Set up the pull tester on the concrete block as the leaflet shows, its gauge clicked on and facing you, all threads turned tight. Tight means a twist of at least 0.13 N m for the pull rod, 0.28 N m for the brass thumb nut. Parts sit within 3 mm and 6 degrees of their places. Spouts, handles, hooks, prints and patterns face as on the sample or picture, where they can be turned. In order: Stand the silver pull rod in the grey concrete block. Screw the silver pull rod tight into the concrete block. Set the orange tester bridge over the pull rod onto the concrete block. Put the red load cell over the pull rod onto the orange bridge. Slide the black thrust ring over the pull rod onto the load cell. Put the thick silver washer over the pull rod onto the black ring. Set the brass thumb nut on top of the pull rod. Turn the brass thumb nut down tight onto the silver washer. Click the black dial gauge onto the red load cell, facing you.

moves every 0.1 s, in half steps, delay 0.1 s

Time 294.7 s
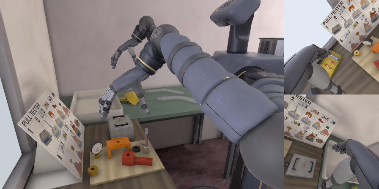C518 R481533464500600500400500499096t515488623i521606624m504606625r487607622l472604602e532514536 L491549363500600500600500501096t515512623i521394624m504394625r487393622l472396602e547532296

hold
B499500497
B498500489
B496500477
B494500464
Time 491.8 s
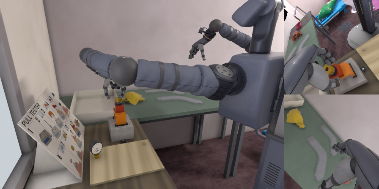C518 R592533544500600500446500584096t515488623i521606624m504606625r487607622l472604602e680514539 L466568445500600499409500458042t516482624i524424625m506425625r490460566l478461559e490526375

L482528446500426500500
L483528449500424500500
L483528449500424500500
L483528449500426500500
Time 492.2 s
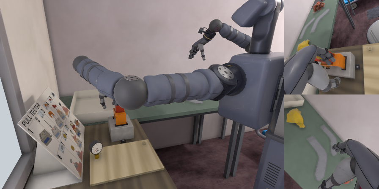C518 R592532544500600500446500584096t515488623i521606624m504606625r487607622l472604602e680514539 L463574434501600499445500416042t516482624i524424625m506425625r490460566l478461559e498540356

L482526451500426500500
L482528451499426502500e553562445
L483528449499426502500
L482530446500426500500
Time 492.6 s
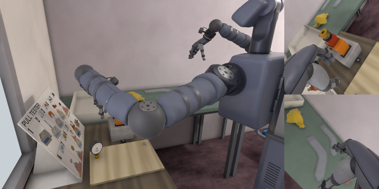C518 R592532544500600500446500584096t515488623i521606624m504606625r487607622l472604602e680514539 L459580423500600500497500400042t516482624i524424625m506425625r490460566l478461559e510552344

L481532444500424500500
L481534444500426500500e555532463
L482538446500434500500e549532472
L482542451500442500500
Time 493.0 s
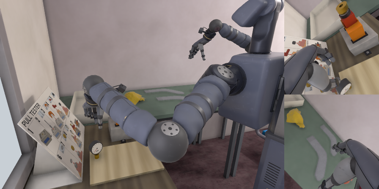C518 R593533544500600500446500584096t515488623i521606624m504606625r487607622l472604602e680514539 L455587411500600500550500413042t516482624i524424625m506425625r490460566l478461559e521559336

L488540463498460499500
L495536479498478499500
L497522492
L499508497
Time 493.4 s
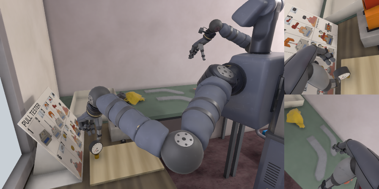C518 R592532544500600500446500584096t515488623i521606624m504606625r487607622l472604602e680514539 L452595404501600500570499429042t516482624i524424625m506425625r490460566l478461559e525561333

hold
hold
hold
L500512500t499497500i500504500m500504500
L500524500t499496500m500505500
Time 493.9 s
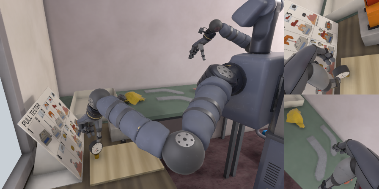C518 R592532544500600500446500584096t515488623i521606624m504606625r487607622l472604602e680514539 L452596404501600500570499428042t516482624i524424625m506425625r490460566l478461559e525561333

L500534500i500504500e507512498
L500536500t500497500i500504500m500505500
L502532501t500497500i500504500m500505500
L502522501i500504500m500505500
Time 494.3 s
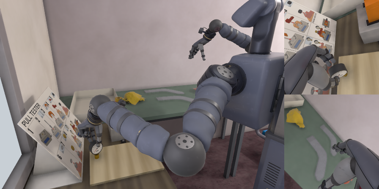C518 R592533544500600500446500584096t515488623i521606624m504606625r487607622l472604602e680514539 L452603404501600499570499428032t515478624i524430625m506431625r490460566l478461559e526562333

L500512500t500497500i500504500m500505500
Lt500497500i500504500m500505500
Lt500497500i500504500m500505500
Lt500497500i500504500m500505500
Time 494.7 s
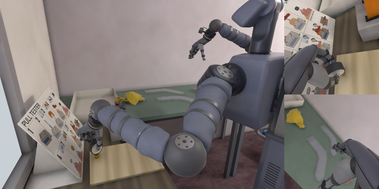C518 R592532544500600500446500584096t515488623i521606624m504606625r487607622l472604602e680514539 L452605404501600500570499428024t515474624i524434625m506437625r490460566l478461559e526562333

Lt500497500i500504500m500505500
Lt500496500i500504500m500501500
Lt500501500i500504500m500499499
Lt500499500i500501500m500502499
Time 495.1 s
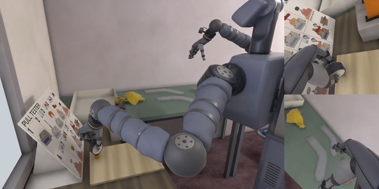C518 R592532544500600500446500584096t515488623i521606624m504606625r487607622l472604602e680514539 L452605404501600500570499428019t515473624i524438625m506440626r490460566l478461559e526562333

Lt501487497i499505498m500509497r500500499l501500499
Lt503473491i498511496m499514495r500500497l501500497
Lt504464485i497515494m499517492
Li497515494r500500497
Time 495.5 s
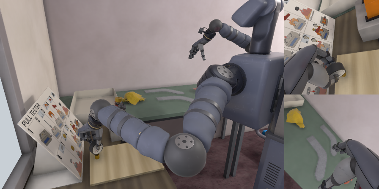C518 R592533544500600500446500584096t515488623i521606624m504606625r487607622l472604602e680515539 L452605404501600500570499428016t515471624i524440625m506441625r490460564l479461557e526562333

Li497516494m498518491r500500497l500500498
Ll500500498
L500496500r500500497l501499498
L499476502502498501500i497517493r500500497l501499498
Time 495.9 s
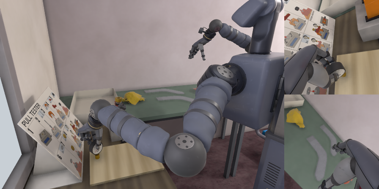C518 R592533544500600500446500584096t515488623i521606624m504606625r487607622l472604602e680515539 L452605404501600500570499428015t516471624i523440625m500443625r490460561l479461555e526562333

L499454508501496503500
L493434529499488502500t501466485r500499497l500500498e474486514
L487424553498478499500e449476528
L479430578500470500500e432460538
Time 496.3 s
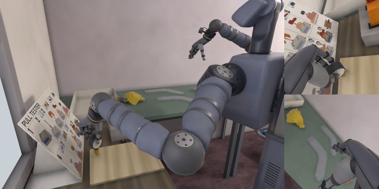C518 R593532544500600500446500584096t515488623i521606624m504606625r487607622l472604602e680514539 L451594408500600500574500433014t516471624i522439625m500444625r491459558l479460553e521559336

L474444591500466500500t500466485m505516491r499499499l500499499e424450548
L475452595500464500500
L477456594500462500500
L484458592500460500500t499466486m505517491r500499499l500499499
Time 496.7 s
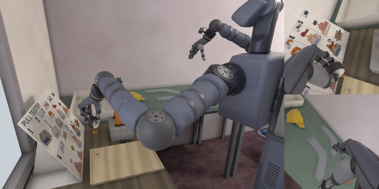C518 R592533544500600500446500584096t515488623i521606624m504606625r487607622l472604602e680514539 L446583427500600500589500454014t516471624i522439625m500444625r490458557l479459551e504546348

L496460590500460500500
L509460589500462500500
L520458589502462501500
L534458586502460501500
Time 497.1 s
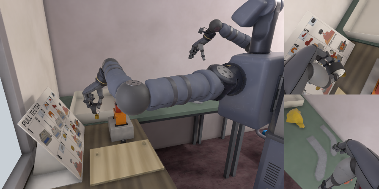C518 R592533544500600500446500584096t515488623i521606624m504606625r487607622l472604602e680514539 L446574446500600499598499481015t515471624i522440625m502443625r490458556l478458551e493532367

L545458585500462500500t499466485r500499500e473434599
L552458584500464500500e483432602
L555458581499466502500
L552468573500472500500
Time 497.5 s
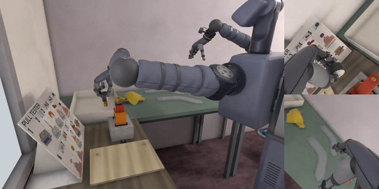C518 R592533544500600500446500584096t515488623i521606624m504606625r487607622l472604602e680514539 L455566465500600500600500508015t513471624i522441625m502442626r490457556l478458551e488518389

L544480564500478500500
L532496546500486500500
L521512529500494500500
L510514512501498498500m502519489
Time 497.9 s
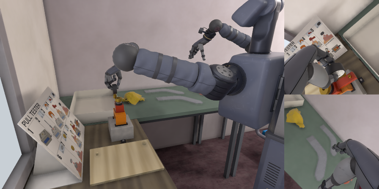C518 R593533544500600500446500584096t515488623i521606624m504606625r487607622l472604602e680514539 L464563477499600499598501522015t513471624i522441625m502442626r490457556l478458551e489514402

L503510503
L500504500
Li499512495m496518491
Lt507466486i499510496m494518491
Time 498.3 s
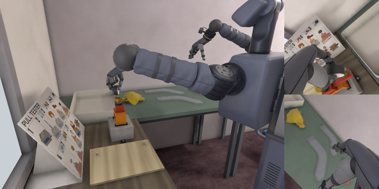C518 R592532544500600500446500584096t515488623i521606624m504606625r487607622l472604602e680514539 L464565478500600500597500523013t507471623i522445624m511440626r490457556l478458551e489515403

Lt511467487m494519490
Lt512467487m497522488
Lm501523487
L501498498i497513495
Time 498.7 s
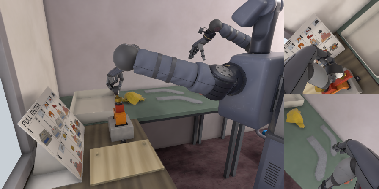C518 R592533544500600500446500584096t515488623i521606624m504606625r487607622l472604602e680514539 L464565478500600500597500523015t510471624i523442625m502441626r490457556l478458551e489515403

hold
Li498514494m501520489
hold
hold
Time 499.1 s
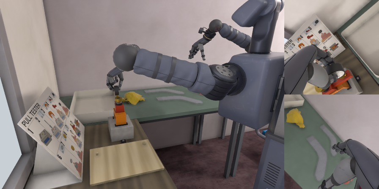C518 R592533544500600500446500584096t515488623i521606624m504606625r487607622l472604602e680514539 L464565478500600500597500523015t512471624i523442625m507441625r490457556l478458551e489515402

L500498500503496503500t506465485m497518490
L502498501504494506500
L502500501506494507500
L501500503506496507500e502494501
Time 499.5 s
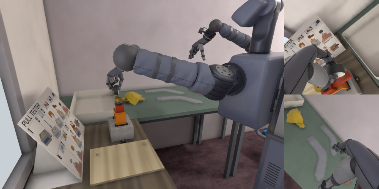C518 R592533544500600500446500584096t515488623i521606624m504606625r487607622l472604602e680514539 L464565478498600502597502525014t512471624i524443624m511441626r490457556l478458551e488515402

L501500503504496506500t508465485i497512495
L502500501504496506500
L502500501503496503500
L500500500m495519489
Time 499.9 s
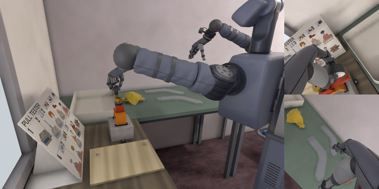C518 R592533544500600500446500584096t515488623i521606624m504606625r487607622l472604602e680514539 L464565478493600505596505528015t513471624i524443624m510441626r490457556l478458551e489514402

hold
hold
L501498498498496499500
L501498498497492497500
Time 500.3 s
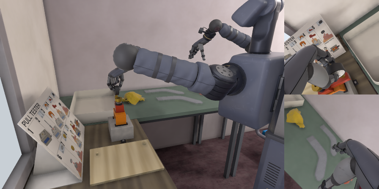C518 R592533544500600500446500584096t515488623i521606624m504606625r487607622l472604602e680514539 L464565479493600505595505529015t516472624i524441625m502443624r490457556l478458551e489514403

L501500498495490496500
L501500498495488496500
L501500498495488496500
L501498498495490496500
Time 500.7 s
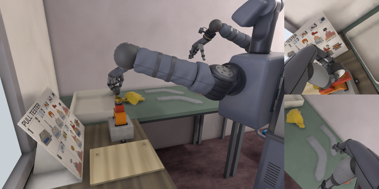C518 R592533544500600500446500584096t515488623i521606624m504606625r487607622l472604602e680514539 L464565478496600502593503537015t516472624i524441625m502443624r490457556l478458551e489514406

hold
L500498500498498499500
Lt502464485
hold
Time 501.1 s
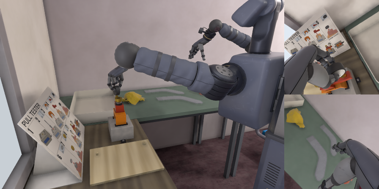C518 R592533544500600500446500584096t515488623i521606624m504606625r487607622l472604602e680514539 L464565478497600499592503540015t516472624i524441625m502443624r490457556l478458551e489514408

L500500500502502501500
L501500498504510501500
L501498498506516502500
L499498497508520501500
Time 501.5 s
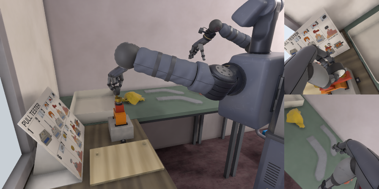C518 R592533544500600500446500584096t515488623i521606624m504606625r487607622l472604602e680514539 L464565478497600501593503536015t516472624i524441625m502443624r490457556l478458551e489514405

L499498497508522501500t501464484i497515494m503518490
L501498498508522501500
L502498501508520501500
L500498500504512501500
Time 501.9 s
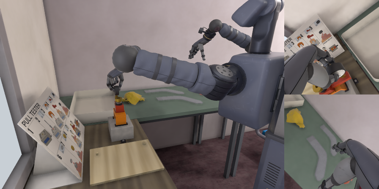C518 R592533544500600500446500584096t515488623i521606624m504606625r487607622l472604602e680514539 L464565478497600508598502521015t515472624i522441625m504443625r490457556l478458551e488517398

hold
hold
Lt501465485i499514495m501518490
hold
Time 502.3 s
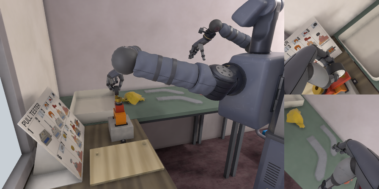C518 R592533544500600500446500584096t515488623i521606624m504606625r487607622l472604602e680514539 L464565478496600509598502517015t515472624i522441625m504443625r490457556l478458551e488517397

hold
L500500500
L500502500
hold
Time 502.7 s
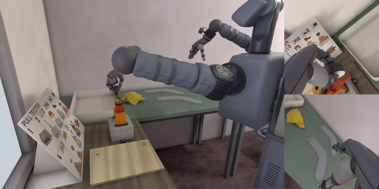C518 R592533544500600500446500584096t515488623i521606624m504606625r487607622l472604602e680514539 L464565478496600508598502518015t514472624i524442625m506442625r490457556l478458551e488517397

L501502498
L501502498
L500504500
L502506501
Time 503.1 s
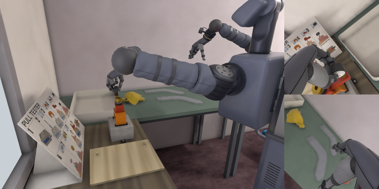C518 R592532544500600500446500584096t515488623i521606624m504606625r487607622l472604602e680514539 L464566478496600509598502518015t514472624i524442625m506442625r490457556l478458551e488517397

L502506501
hold
hold
hold
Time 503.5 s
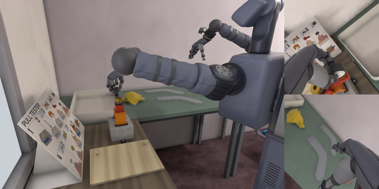C518 R592533544500600500446500584096t515488623i521606624m504606625r487607622l472604602e680514539 L464567478496600508598502518015t514472624i524442625m506442625r490457556l478458551e488518397

hold
L500502500498490499500
L500506500496482500500e503488527
L501510503496480500500
L502512501496482500500
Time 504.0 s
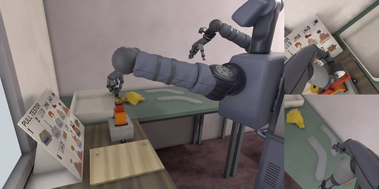C518 R592532544500600500446500584096t515488623i521606624m504606625r487607622l472604602e680514539 L464568478496600506597503526015t514472624i524442625m506442625r490457556l478458551e488516401

L502514501
L501518498t504465485
L501522496498500499500
L501524496
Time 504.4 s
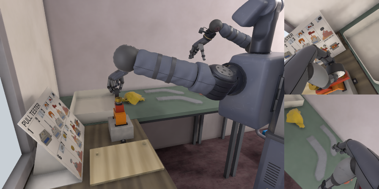C518 R593532544500600500446500584096t515488623i521606624m504606625r487607622l472604602e680514539 L464569478494600505595504532015t513471624i524442625m506441625r490457556l478458551e488516403

L499524497
Lt506466485i497514494m499518491
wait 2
L499514497
L499506497
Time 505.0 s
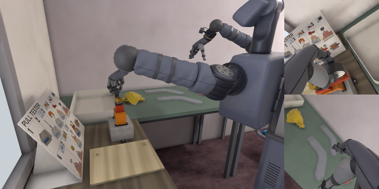C518 R593532544500600500446500584096t515488623i521606624m504606625r487607622l472604602e680514539 L465569478494600505595504532015t514471624i524442625m507441625r490457556l478458551e488516403

L499498497
L499492497
hold
hold
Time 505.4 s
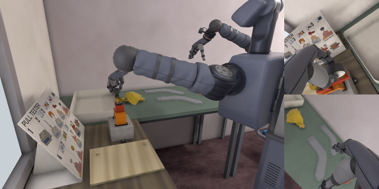C518 R592533544500600500446500584096t515488623i521606624m504606625r487607622l472604602e680514539 L464569478495600504595503531015t514471624i524442625m507441625r490457556l478458551e488516403

L501498498500500500500
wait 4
L501498498
hold
hold
Lt504467487
Lt502483496i499507498m499509497
L499494497t500501500i500499500m500500501
L499492497502498501500t500501500i500498500m500498500
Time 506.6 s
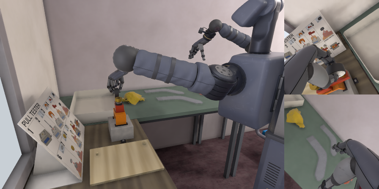C518 R592533544500600500446500584096t515488623i521606624m504606625r487607622l472604602e680514539 L464568478495600504595503531017t514472625i524441625m507440626r490457556l478458551e488516403

L501494498t500502499i500497500m500497499
Lt500502499i500496500m500496499
Lt500502499
hold
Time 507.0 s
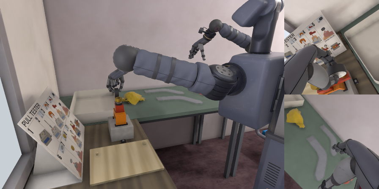C518 R592532544500600500446500584096t515488623i521606624m504606625r487607622l472604602e680514539 L464568478495600505595504532024t514475624i524437625m507436625r490457556l478458551e488516403

Lt500499500i500498500m500497500r500502503l500501503
Lt501497501r500503504
Li500498501m499498500r500502506l501502506
L500492500l500501504
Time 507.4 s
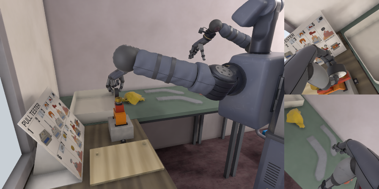C518 R592532544500600500446500584096t515488623i521606624m504606625r487607622l472604602e680514539 L464568478495600505595503532025t514474624i524435625m507434625r490460560l478459554e488516403

L500480500r500500504l500500503
L500460500t501498500l500500502
L500440500r500500502
L500430500
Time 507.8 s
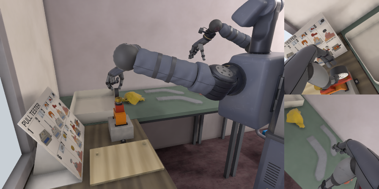C518 R592533544500600500446500584096t515488623i521606624m504606625r487607622l472604602e680514539 L464560478495600505595503532024t515473625i524434626m506434625r490460564l478460558e489514403

L500436500r500500501
L500456500r500500501l500501501e507478503
L500482500r500500501
Lr500500501
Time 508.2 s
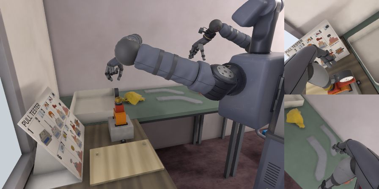C518 R593533544500600500446500584096t515488623i521606624m504606625r487607622l472604602e680514539 L464550478495600505595503532023t515472625i524434626m506434625r490460565l478461559e490510403

Ll501500501
hold
hold
hold
